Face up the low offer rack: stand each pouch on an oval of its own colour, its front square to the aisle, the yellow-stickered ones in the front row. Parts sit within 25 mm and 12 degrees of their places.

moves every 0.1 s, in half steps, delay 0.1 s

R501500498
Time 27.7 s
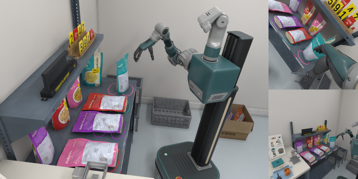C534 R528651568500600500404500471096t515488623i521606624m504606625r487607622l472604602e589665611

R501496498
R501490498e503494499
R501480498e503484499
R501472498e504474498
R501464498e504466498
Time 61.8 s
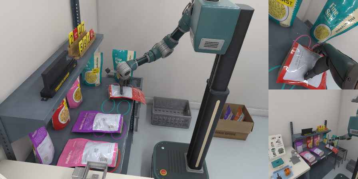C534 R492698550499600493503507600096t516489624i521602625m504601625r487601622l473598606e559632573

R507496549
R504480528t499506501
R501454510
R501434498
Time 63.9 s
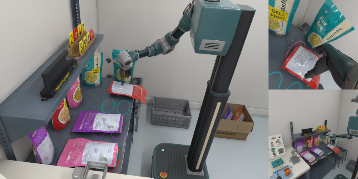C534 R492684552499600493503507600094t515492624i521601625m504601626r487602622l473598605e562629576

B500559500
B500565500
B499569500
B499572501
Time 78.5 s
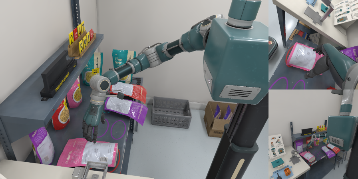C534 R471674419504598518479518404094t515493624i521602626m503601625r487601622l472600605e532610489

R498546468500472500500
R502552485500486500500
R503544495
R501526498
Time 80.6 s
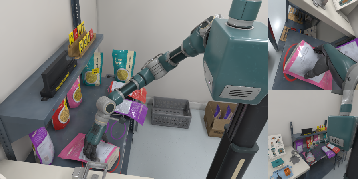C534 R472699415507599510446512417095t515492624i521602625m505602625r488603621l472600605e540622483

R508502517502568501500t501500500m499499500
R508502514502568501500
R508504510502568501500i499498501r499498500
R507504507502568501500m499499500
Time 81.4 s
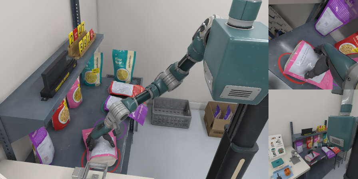C534 R474699419510600500401510493095t515492624i521601625m504601625r487602621l472600605e557635475

R509504505503568502500i500498500e513522445
R510504504503568502500i500501500m500498501r500498501l499500500e509518440
R512504500503570499500t500506501i501500500m500497500r500495500l500497501e506516433
R513502498503570499500t500509502i500498501m500496500e500512432
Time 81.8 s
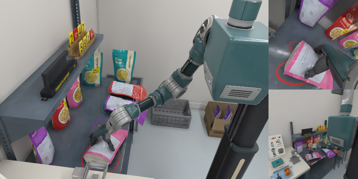C534 R475699420507600497408508538094t515492624i521601626m504601625r487602621l472599605e561640464

R511502497503570499500t500506501i500498501m500497500r500495500
R511504497503568499500t501503500
R511504497503568499500t501500500l499502499
R512504496503568499500i500501500m500499500e481496439
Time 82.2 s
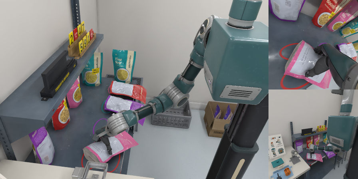C534 R476699420505600494435508576088t515497625i521600626m504599625r487598621l473594607e560641451

R513502494503568499500e466488456
R511502490503568499500t500501500e451482472
R509500485502562501500t501500500e448478478
R506500478502554501500e451478477
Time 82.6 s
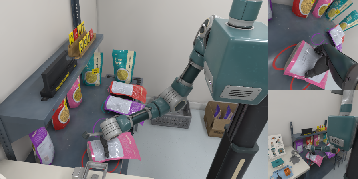C534 R477699419501600493475507597090t515495625i521601626m504599625r487598621l473593608e554640442

R506500475500540500500e461480476
R503496476499526497500e469484481
R502472482498512499500i499500500e475488503
R500446488e474490527
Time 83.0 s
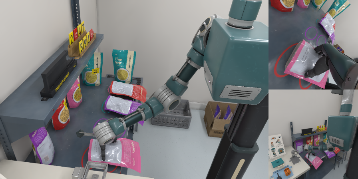C534 R478699416499600494504506600091t516495625i521602625m504600625r487598621l473593608e547636438

R498430496t499498499i500499500m500502500r500505500l500507497e475488536
R499434497e480490525
R499456497l499507497
Rt500499500r500501500
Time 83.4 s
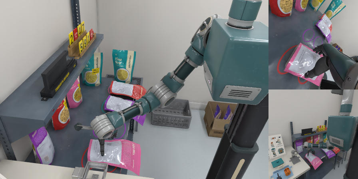C534 R478687415499600493505507600092t515494624i521601626m504601625r487601622l473598606e543634444

hold
hold
hold
hold
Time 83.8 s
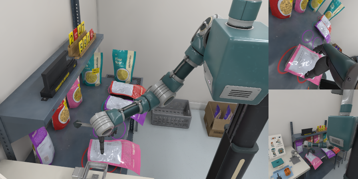C534 R478685414499600493505507600094t515492624i521601625m504601625r487602621l472601604e543634444

R499482513500488500500t500496499i500504499m500504500r500504500l500503499e510506511
R496464530503472499500t500491496i500509496m500509498r500509498l501504497e519510526
R494444552503452499500t500486493i500513493m500514494r500513495l501509494e520508564
R490428566502440501500t500484492i500516490m500513493r501511494l500513491
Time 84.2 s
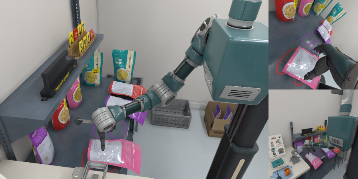C534 R477681418501600494493506600096t515487622i521607623m504608624r487609620l473602603e544635447

R485416578502430501500t499484490i500514490m500517488r500517488l498516487
R485410582503426502500t498486489i500515488m500511491r500512491l497515486
R485408582503424502500t500491492i500510492m500511492
R486408580501424503500t501495495r500506495e512444637
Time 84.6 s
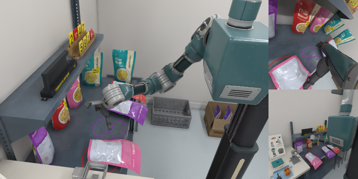C534 R475664434502600497447504585096t514466609i521626610m504626612r487626609l471620589e547633469

R487408579501424503500l499503496e519432634
R487410579502426504500m500501499r500503497e528424627
R485422575503430507500
R479440569504438512500
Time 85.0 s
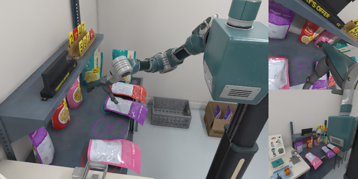C534 R472647451501600500412501547096t515464606i521629607m504631609r487631605l470623586e551620495

R469484554507454523500
R461528537510472534500
R452566525511486544500
R445578518509496550500
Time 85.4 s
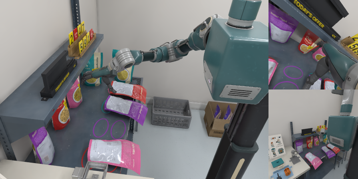C534 R465646461483599504403483519096t515463606i521629607m504631608r487631604l470623586e560611509

R439568512508500552500
R435548510509500550500
R433530510507500542500
R432520512506500532500e484536453
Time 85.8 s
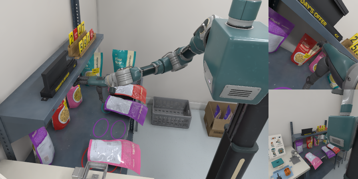C534 R450656465451587509414451515096t515463606i521630607m504631608r487631604l470623586e566620503

R430512511504502524500e468524457
R428510510502502515500
R430510511502502513500
R432508512501500510500
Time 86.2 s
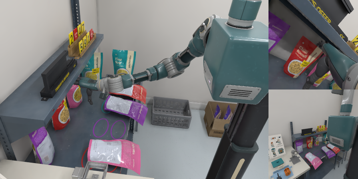C534 R435658467440579511422438514096t515463606i521629607m504631608r487631604l470623586e561625494

R434508511501500510500
R437506511501500510500
R451506507
R466504502501500506500
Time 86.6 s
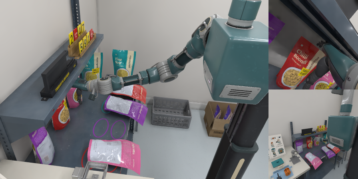C534 R421660470434574512427433513096t515463606i521630607m504631608r487631604l470623586e552627485

R483500501
hold
hold
hold
hold
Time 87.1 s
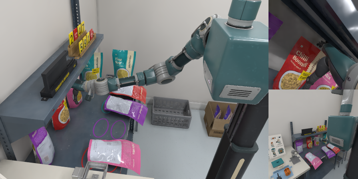C534 R417660471433573512428432513096t515463606i521629607m504631608r487631604l470623586e548628481

R492500498500502500500t500505505i500495505m500494505r500495505l502494506e486496496
R483502497t500511509i500489509m500488509r500489509l502489511e477494488
R470506496500504500500t500512509i500487510m500487510r500488510l501488511e466492475
R464510497499504497500t500510506i500487509m500488508r500487509l500488509
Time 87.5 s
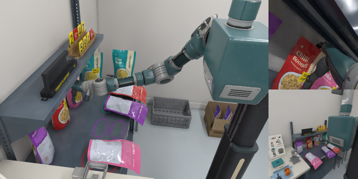C534 R415660471433573513428432514096t515471613i521622614m504622615r487623611l472614595e546627480

R463514499497504493500t500506504i500488508m500488508r500488508l500489507
R468518502497502489500t500504502i500488507m500488506r500487506
R478520501498500487500t500503502i500486505m500488504r500487503l500496502
R486518501497500489500t500505502i500488502m500488501r500488501l499498501
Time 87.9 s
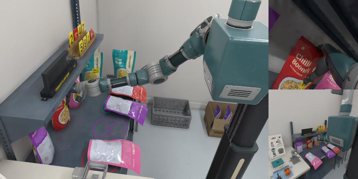C534 R408664471438577513425436516096t515480619i521607624m504607625r488607621l473598605e538624475

R494510501t500508504m500494500r500494500l499500500
Rt500508504i500498500m500496500r500497500
Rt500510504
Rt500510502
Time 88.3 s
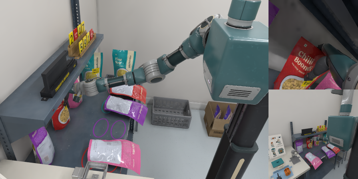C534 R406666471440579512422439517095t515488623i521597625m504598625r488598621l473596607e534622474

Rt500508502i500493501m500497500r500494500l500498501
Rt500511500i500492501m500488500r500488500l498498501
Rt500522500i501483501m500486500r499484500l497499500
Rt500536500i503490502m499490502r499487501l498500500
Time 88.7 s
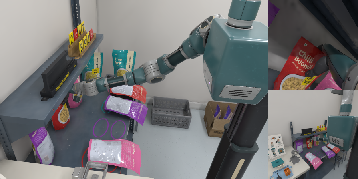C534 R406666471440579512422439517074t515501625i521590626m504590625r488589621l472593608e534622474

Rt501535497i502491502m499491502r499489501
Rt502533494i501491501m499491502r500489501l499503499
Rt504530491i499488500m500489500r501489500
Ri499487499m501488499r501490499l499502499
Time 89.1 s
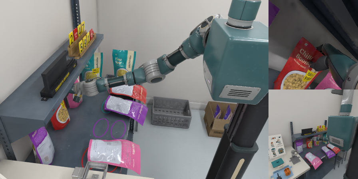C534 R406667471441579512422439517022t516540622i523577628m503577628r487574622l470593608e534622474

Ri499487499m501488499l500499500
Ri499487498m501488498l501498501
Ri499487498m500491498l501495501
Ri498486497l501496501
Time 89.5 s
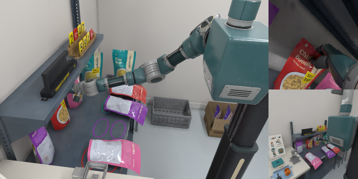C534 R406666471440579512422439517000t517551620i522567628m504565627r487566621l470593608e534622474

hold
Rl501496500
hold
Rl501496500
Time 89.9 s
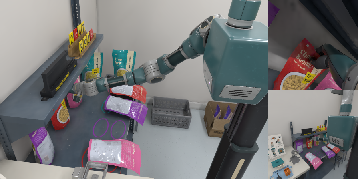C534 R406666471440579512422439517000t517550620i521564628m504561626r487566621l472586609e534622474

R508494495501500498500l500498500
R515492495l500498500
R529488494500500496500
R542486493498498492500
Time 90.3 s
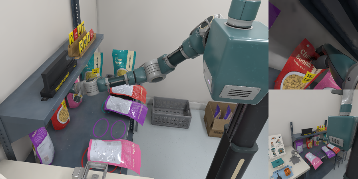C534 R408666471441580513422440517000t518550620i521564628m504561626r487566621l472583609e535622475

R559484492496496483500
R572486490496494476500
R582488489494494471500
R586490490494492468500
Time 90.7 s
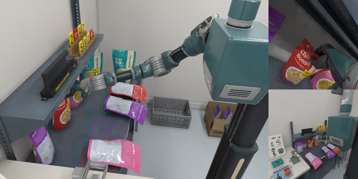C534 R421664469452587509414451516000t519549621i521564628m504561626r487566621l472583609e543621487

R586490490494492468500e525456570
R584492488495492469500
R582492489496494472500
R580492488497494475500
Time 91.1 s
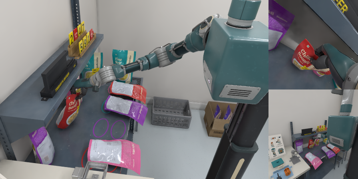C534 R439664467471596504405471513000t519548621i521564628m504560625r487566621l472583609e549614501

R576492490496494479500
R576494490498492480500
R573496491497492482500
R572496490499494483500
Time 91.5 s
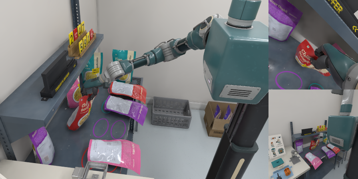C534 R455664466485599502401485509000t518548621i521563628m504561626r487566621l472583609e556609508

R562496491499494486500e519474526
R547496492498496487500
R528496496498498492500i500493498
hold
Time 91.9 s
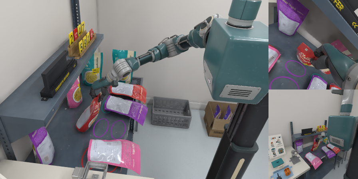C534 R466664465494600500400494505000t516546622i521561627m504562626r487566621l472583609e560605513

hold
hold
hold
hold
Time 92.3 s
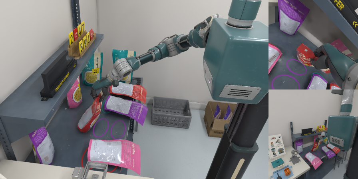C534 R467664465495600500400495505001t515546622i522561627m504563626r487566621l472583609e561604514

hold
hold
hold
hold
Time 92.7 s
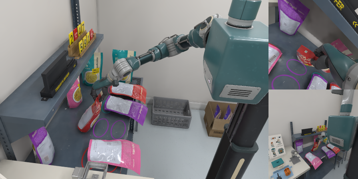C534 R467664465495600500400495505001t515546622i522561627m504563626r487566621l472583609e561604514

hold
hold
hold
hold
hold
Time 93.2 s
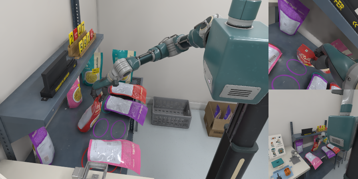C534 R467664465495600500400495505001t516546622i522562627m504562626r487566621l472583609e561604514

hold
hold
hold
hold
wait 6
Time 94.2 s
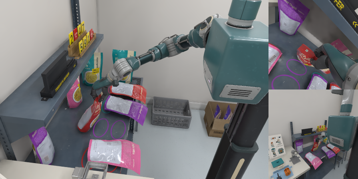C534 R467664465495600500400495505000t517548621i522561627m504562626r487566621l472583609e561604514

R491498499502498501500t497483503i499500498m500499499r500496500l500485501
R478498501t496474504i499506498m500505499r500501500l500487501
R463498503t496467502i499514497m501513499r500508500l500496500
R455498505501498503500t499470499i500518500m500516500r500514500l500509499
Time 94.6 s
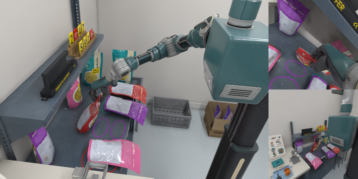C534 R464664465495600501400495504020t515529624i521563625m504564625r487565621l472571610e559605513

R450500505501496503500t501483499i500517500m500517500r500515500l500515499
R452498506501496503500t501490500i501516501m500516500r500517500l501514500
R452500506500496504500t500496501r500513500l501509500
R455502505t500497500m500506500
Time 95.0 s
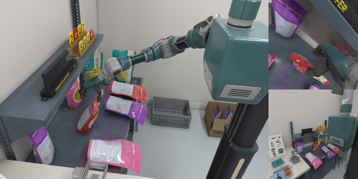C534 R454664466494600501400494502066t515505624i521586625m504586625r487585622l472588609e553606510

R467512503t500499500i500502500l500502499
R480522502
R493528500500498500500t500501500
R500524500l499503499
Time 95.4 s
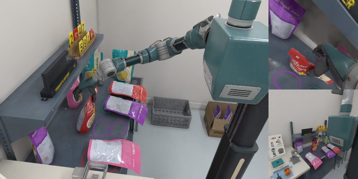C534 R447667467492600500400492501071t515503624i521589625m504589625r487590622l473588609e549607506

R504514498
hold
hold
R501498498
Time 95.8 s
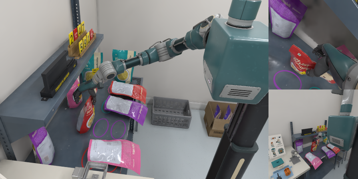C534 R447670467492600500400492500070t515504624i521589625m504589625r487590622l473589609e549608505

hold
Rt500513500i500489500m500489500r500488500l497505498
Rt500527500i501489501m499491502r499487501
Rt500529499i502493502m499492503r499488501l497505498
Rt502529496i501493502m500491502r500489500
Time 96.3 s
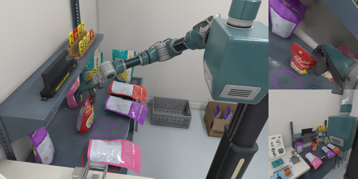C534 R447670467492600500400492500050t515516625i521581626m504581626r487581622l471590609e549608505

Rt503528493i500493501m500489500r501488499
Rt504524493i500492501m500488499
Ri500491500m500488498
Ri499489500m501488498
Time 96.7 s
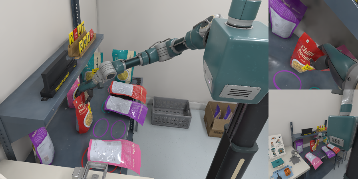C534 R447670467492600500400492500013t517546621i523577628m503571627r487568622l471591609e549608505

Ri499487499r500498500
Ri499487498
Rt501510495i499485497
Ri499486497
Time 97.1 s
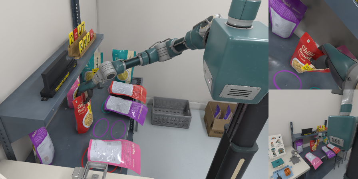C534 R447670467492600500400492500004t518548621i522569628m504564627r487566622l471591609e549608505

Ri499487497
hold
hold
R504488498
R509478496
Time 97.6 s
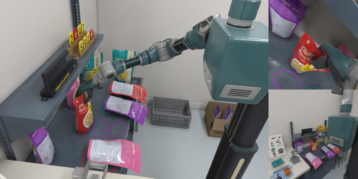C534 R447670467492600500400492500002t517547622i522565628m504563627r487565622l470591609e549608505

R522464495
R539458494
R562454491e535474538
R582456489501500498500
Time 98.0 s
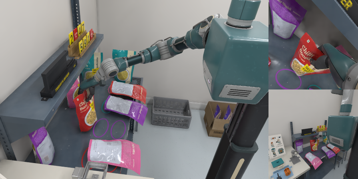C534 R451665467492600500400492500002t518547622i522565628m504563627r487565622l470591609e552606508

R603464486500502496500
R617470485
R627478484499502497500
R628480487501502498500
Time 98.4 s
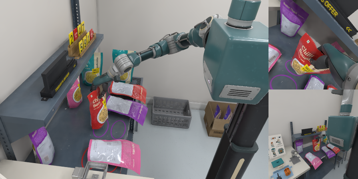C534 R470658465494600500400494501002t518547622i522565628m504563627r487565622l470591609e563601517

R607486490501502498500
R577492493
R542496497500502500500
hold
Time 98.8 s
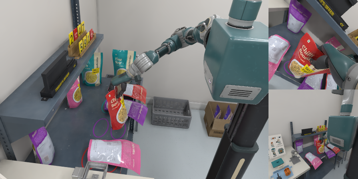C534 R491655463494600501400494503002t518547621i522565628m504563627r487565622l470592608e576594523

hold
hold
hold
hold
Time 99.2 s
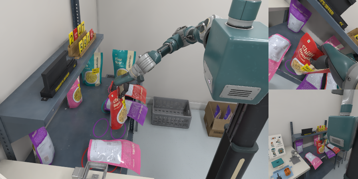C534 R493655464494600501400494504002t518547621i522565628m504563627r487565622l470592608e577593523

hold
hold
hold
hold
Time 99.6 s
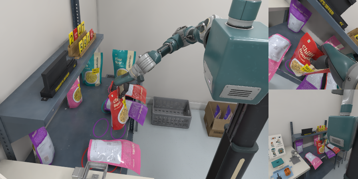C534 R493655464494600501400494504002t518547621i522565628m504563627r487565622l470592608e577593523

hold
hold
hold
hold
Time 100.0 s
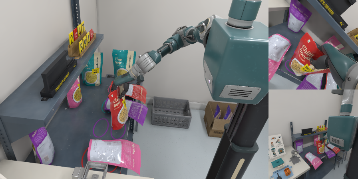C534 R493655464494600501400494504002t518547621i522565628m504563627r487565622l470592608e577593523

hold
hold
hold
hold
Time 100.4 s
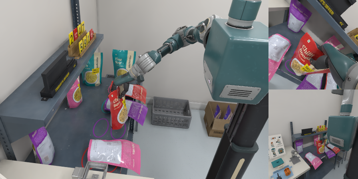C534 R493655464494600501400494504002t518547621i522565628m504563627r487565622l470592608e577593523

hold
hold
hold
hold
